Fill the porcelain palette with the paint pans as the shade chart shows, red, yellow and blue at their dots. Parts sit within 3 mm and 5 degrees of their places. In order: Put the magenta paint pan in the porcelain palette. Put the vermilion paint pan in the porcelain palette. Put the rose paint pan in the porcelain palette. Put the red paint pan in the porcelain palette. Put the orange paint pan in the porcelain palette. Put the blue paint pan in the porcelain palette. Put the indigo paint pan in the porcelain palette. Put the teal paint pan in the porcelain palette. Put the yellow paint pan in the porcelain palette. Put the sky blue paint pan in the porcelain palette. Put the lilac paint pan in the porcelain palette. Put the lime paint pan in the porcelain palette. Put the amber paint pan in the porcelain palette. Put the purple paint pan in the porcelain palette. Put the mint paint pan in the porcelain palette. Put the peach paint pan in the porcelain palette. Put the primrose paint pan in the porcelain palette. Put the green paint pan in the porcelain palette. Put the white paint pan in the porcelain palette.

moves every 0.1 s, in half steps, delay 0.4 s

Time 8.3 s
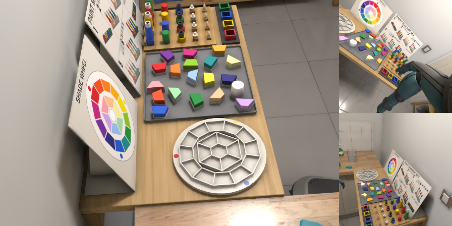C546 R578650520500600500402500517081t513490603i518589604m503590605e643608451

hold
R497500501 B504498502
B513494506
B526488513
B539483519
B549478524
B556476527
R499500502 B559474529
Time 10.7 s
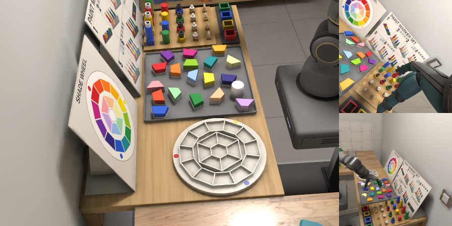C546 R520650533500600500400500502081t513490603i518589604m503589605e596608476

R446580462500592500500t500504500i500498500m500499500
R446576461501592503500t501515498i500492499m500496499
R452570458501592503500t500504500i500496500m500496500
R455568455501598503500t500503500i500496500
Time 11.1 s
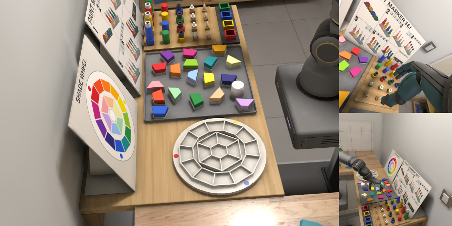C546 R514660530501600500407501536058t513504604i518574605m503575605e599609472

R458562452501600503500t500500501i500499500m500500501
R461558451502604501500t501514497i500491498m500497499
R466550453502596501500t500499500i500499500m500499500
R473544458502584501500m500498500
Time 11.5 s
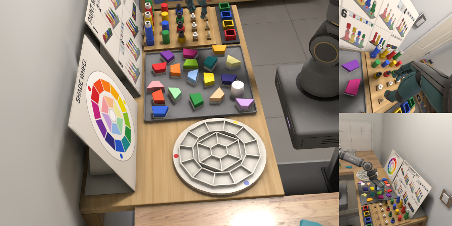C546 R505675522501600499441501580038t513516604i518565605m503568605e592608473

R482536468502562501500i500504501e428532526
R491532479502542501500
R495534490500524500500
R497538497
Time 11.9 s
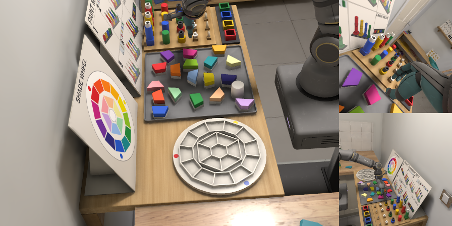C546 R498686512501600499505501600031t513520604i518561605m503565605e575612480

R498532499
R499518502
hold
hold
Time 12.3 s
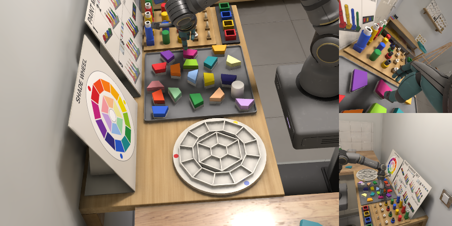C546 R496693508500600500530500595037t513514604i518564605m503564605e564617484

R500500500
hold
R499512502
R497528503500502500500
R496538505
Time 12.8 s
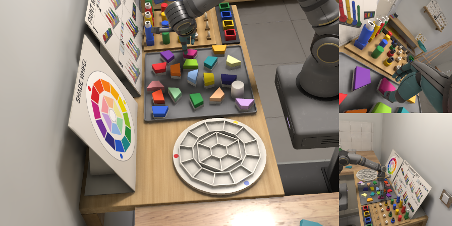C546 R496696508500600500530500595037t513514604i518564605m503564605e562618485

R497534503
R499522502
hold
hold
hold
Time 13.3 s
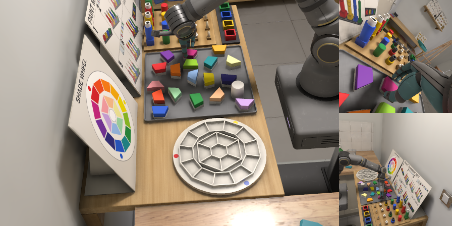C546 R495700509500600500531500595037t513514604i518564605m503564605e560619485

Rt500504500i500497500m500496500
Rt500505500i500495500m500495500
Rt500505500i500495500m500495500
Rt500504500i500496500m500496500
Rt500507499i500495499m500498499
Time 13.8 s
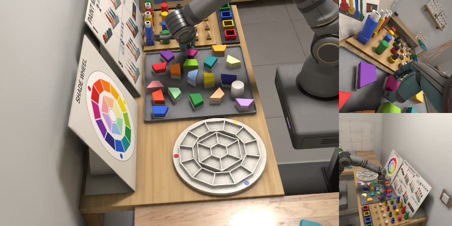C546 R495703509500600500531500595037t513514604i518564605m503564605e559620485

Rt501520495i500488497m500494498
Rt503531488i499480493m500490496
Rt503531487
R500490500t503530488i499479493m500488496
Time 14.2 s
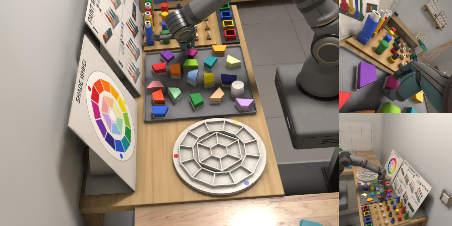C546 R495703509500600500531500595029t513518605i518559606m504560606e559620485

R500456500t503527490i500480493
R499424497500498500500t502524492i500482495m501490497
R499420485499488502500t501519494i500486496m501492498
R500440461500476500500t501514496i499490497m501494498
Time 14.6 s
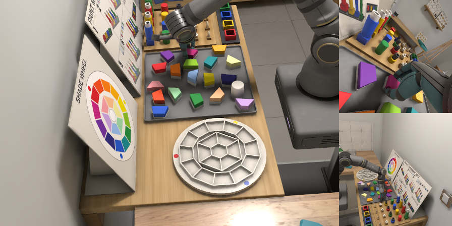C546 R495703509500600500531500595025t513521604i517559605m503559605e559620485

R499462429500456500500t500510498i500492498m500495499
R495474400500438500500t500507499i500494499m500496499
R495484372500420500500i500495499m500497499
R494490357500410500500t501510498i499494499m500497499
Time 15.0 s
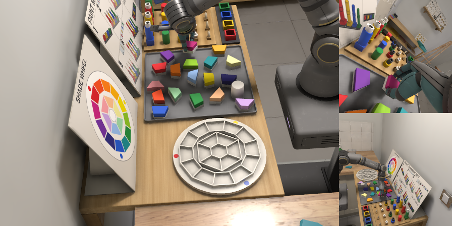C546 R495693508500600500529500596025t513521604i518558605m504559605e563617484

R494494346500404500500t501512497m500496499
R495498344498404499500t501513497i500492498
R495500344498404499500t501514497i500491498m500495499
R494500346498404499500t501515496i500490497
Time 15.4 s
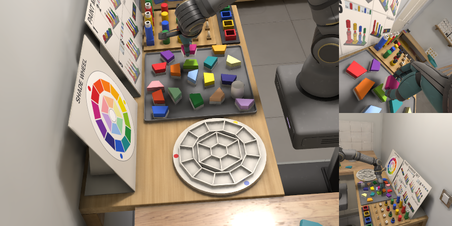C546 R495687492500600500495500600027t513519605i518558605m504558605e572613478

R492498345498402499500m500494498
R492498345498402499500m500495498
R493500343498402499500
R493500343498402499500t501516496m500495498e464510504
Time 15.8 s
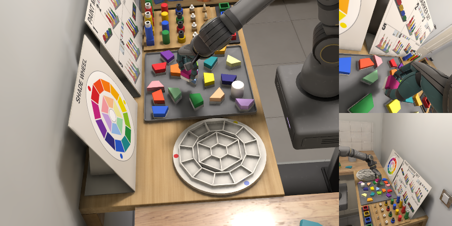C546 R494687464500600500439500580026t513520605i518558605m503559606e580610472

R492500345497402501500t502517495i499490497m500494498e445516509
R492500352497406501500t502518495i499489497
R492502367497416501500t502519495
R492506390498432499500i500488497
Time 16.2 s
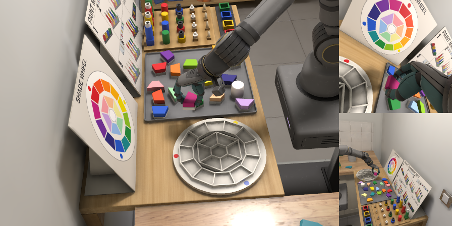C546 R494687436500600501405500531026t513520604i518558605m503558605e580610470

R493510423498452499500
R494518453498468499500
R498528478t501518495
R498536493
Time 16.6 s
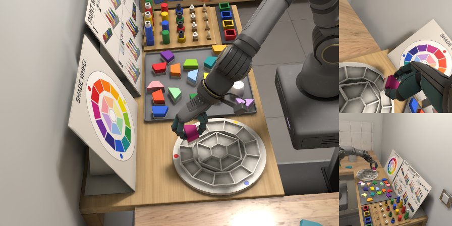C546 R493687412500600501402500479026t513520604i517558605m503558605e569613471

R499528502t501517495i500489497
R499514502498500499500
hold
Rt501516495
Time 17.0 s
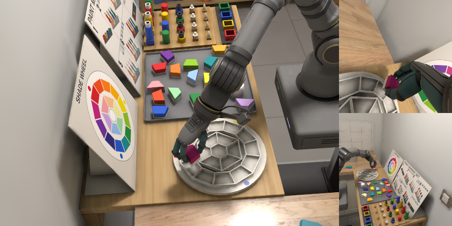C546 R493690397500600501413500450026t513520604i518558605m503558605e560618471

hold
hold
Rt501519495i499488497
R499498504t501521494i499487496m501493498
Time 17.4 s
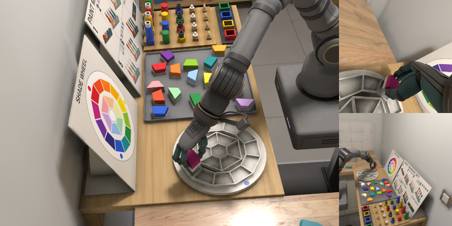C546 R493694397500600500413500450026t513520604i518558605m503558605e559619470

hold
hold
R499498502t502520494
hold
Rt502519495i500488497
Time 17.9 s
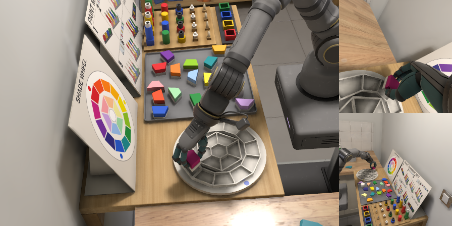C546 R492694397500600500413500450025t513520604i518558605m503558605e559619471

hold
R499502504
R499510504t501518495i499489497m500494498
R499518504t501517496
R499522504t501516496i499490497
R499522502t501515496
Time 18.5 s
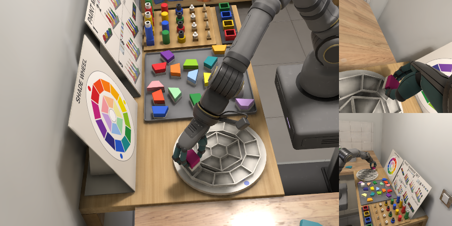C546 R492694397500600500413500450026t513520604i518558605m504558605e559619471

R499522502i500491498m500495498
R499520502
R499516502t502516496i500490498
R499512502t502518495i499489497m500494498
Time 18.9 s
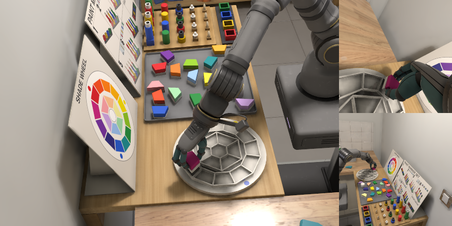C546 R492696398500600500413500450026t513520604i518558605m504558605e559619470

Rt502519495i499488497
Ri499489497
Rt502518495
hold
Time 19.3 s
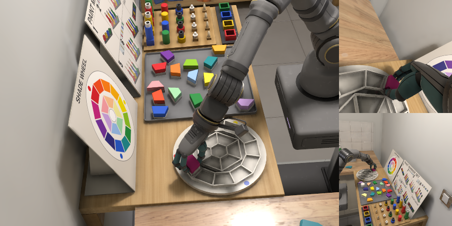C546 R492700398500600500413500450026t513520604i518558605m504558605e558620469

Rt502517495
Rt501508498i500495499m500497499
Rt500499500i500501500m500501500
hold
Rt500499500i500502500m500502500
Rt500498500i500502500m500502500
Rt500497500i500503500m500503500
Rt500494500i500505500m500505500
hold
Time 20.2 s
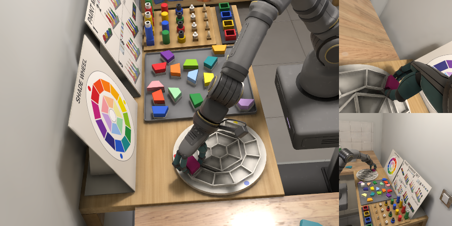C546 R492701398500600500413500450029t513518604i517559605m504560605e557620469

Rt500494500
hold
R499480502t499497500
R499446502t500501500
R498432512t500503500
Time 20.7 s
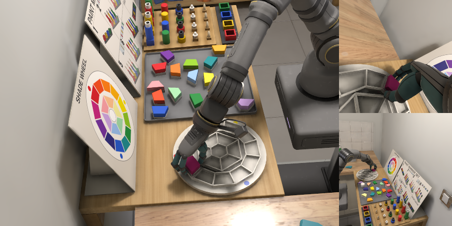C546 R492701398500600500413500450038t513514604i518564605m504564605e557620469

R493442525500502500500
R483464551500508500500e519488529
R474476580500512500500e521488536
R465486611500518500500
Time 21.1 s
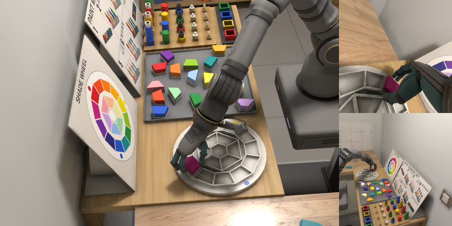C546 R492699398500600500413500450042t513510604i518565605m504565605e558619470

R459490632500520500500
R455494641500522500500
R453498647500522500500
R453500647500522500500
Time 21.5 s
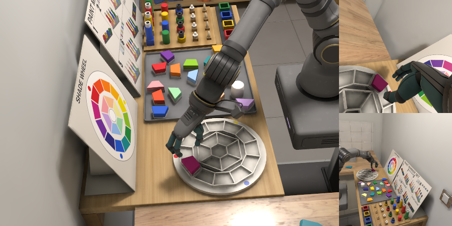C546 R489689405500600500412500453039t513513604i518565605m504565605e562617475

R453502647501522498500e504508546
R456506635501522498500e498512544
R462510618502518501500e494514538
R471516588502514501500
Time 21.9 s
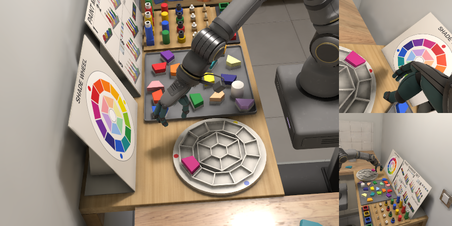C546 R483688426500600500407500464039t513513604i518565605m504565605e567615482

R481520561502510501500
R489528534
R494536515
R499532504
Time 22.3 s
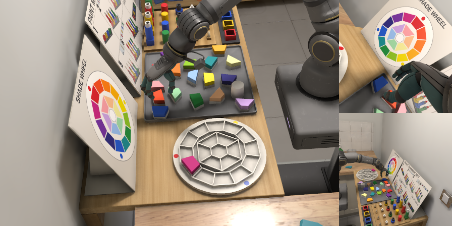C546 R474689454500600500403500478039t513513604i518565605m504565605e567617490

R500518500
R500506500
hold
hold
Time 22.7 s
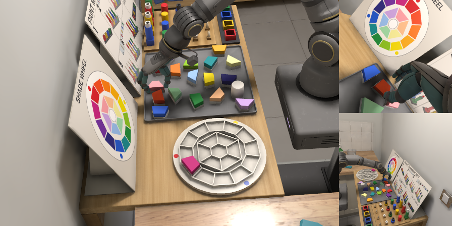C546 R471694462500600500402500482039t513513604i518565605m504565605e566618492

hold
hold
hold
R500500500
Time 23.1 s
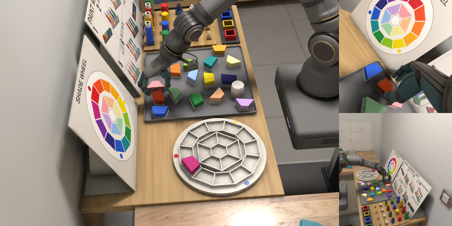C546 R471696462500600500402500482039t513513604i518565605m504565605e565619492

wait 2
R500502500
R500516500
R501532498
R500536500
R498528499
R499516502
hold
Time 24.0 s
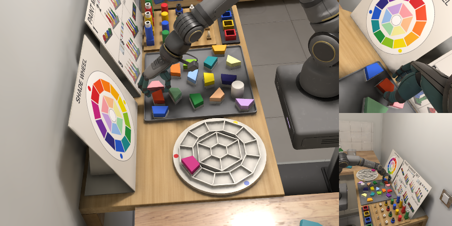C546 R471697462500600500402500482039t513513604i518565605m504565605e564619492

hold
hold
Rt500503500i500497500m500498500
Rt500505500i500495500m500495500
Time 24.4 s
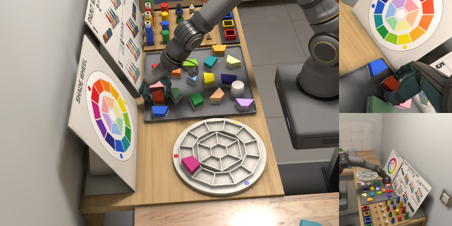C546 R471703462500600500402500482039t513513604i518565605m504565605e562620491

Ri500495500
Rt500504500i500494500m500495500
Rt500504500i500496500m500496500
Rt500501500
Rt501512498i500492498m500497499
Rt502524493i500484495m500494498
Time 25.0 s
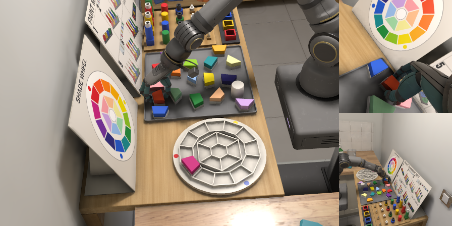C546 R471703462500600500402500482032t513517604i518561605m504561605e562620491

R500492500t503533487i499479492m500491496
R500460500t503529489i499481493
R500426500500498500500t503528490i499480493m500490497
R502420494498490499500t502525491i500482494m500491497
R505436487498476499500t502521493i500484495m500493498
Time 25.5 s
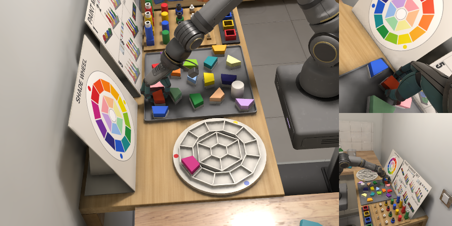C546 R471703462500600500402500482026t513519604i518557605m504558605e562620491

R512462475498458499500t501516496i500488497m500495499
R517474466500438500500t501511497i500491498m500496499e490534567
R523482455500422500500t500509498i499493498m500497499e476554581
R525486450500410500500t500506499i499494499
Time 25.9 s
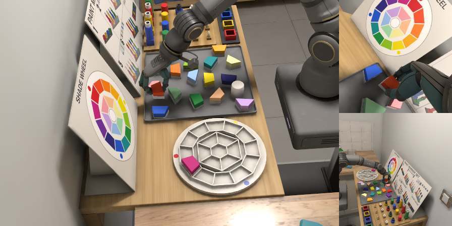C546 R471695461500600501402500481025t513520604i517557605m503558605e566618492

R527494446500404500500t500508498
R528498442498400499500t501514497i500491498m501496499
R528500442498400499500t502519495i500488496m501494498
R528500442498400499500t502520494i500486496
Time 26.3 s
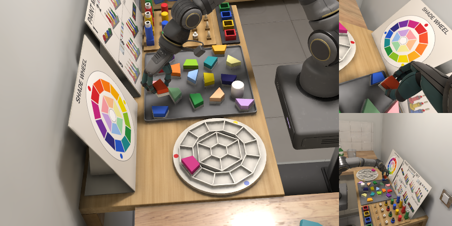C546 R474688456500600500411500455026t513519604i518558606m503559605e565623502

R528500442500402500500
R528500442500402500500t502521494m500494498
R528500442500402500500
R528502442500402500500t502519495
